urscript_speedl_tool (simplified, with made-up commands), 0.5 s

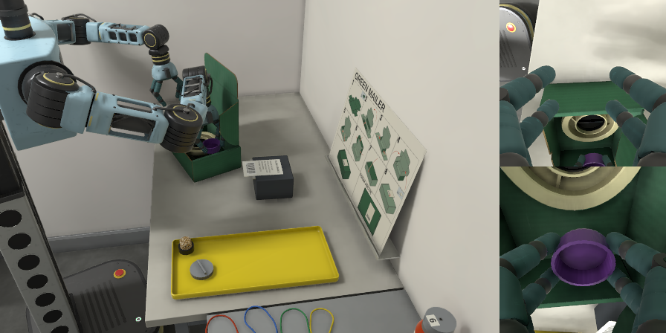R -131 759 1175, 15 98 -10, 87 -8 49, 39, tips 19 -27 131, 19 28 131, -19 30 131, -19 -29 131. L -287 710 1396, 12 99 -6, 88 -7 47, 47, tips 18 31 131, 19 -32 131, -19 -32 131, -19 31 131. Base. Camera 1615, -1 59 81, 100 1 0

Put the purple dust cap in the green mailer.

right: speedl(in_tool([0.012, -0.003, 0.078, 0.00, 0.00, 0.00]), a=5)
right: rq_move(198)
right: set_thumb([0.001, -0.018, 0.004])
right: set_index([0.000, 0.026, 0.007])
right: set_middle([0.000, 0.030, 0.007])
right: set_ring([0.000, -0.028, 0.007])
left: speedl(in_tool([0.000, 0.000, 0.000, 0.00, 0.00, 0.00]), a=5)
left: rq_move(147)
left: set_thumb([0.000, 0.000, 0.000])
left: set_index([0.000, 0.000, 0.000])
left: set_middle([0.000, 0.000, 0.000])
left: set_ring([0.000, 0.000, 0.000])
set_base([0.000, 0.000, 0.000])
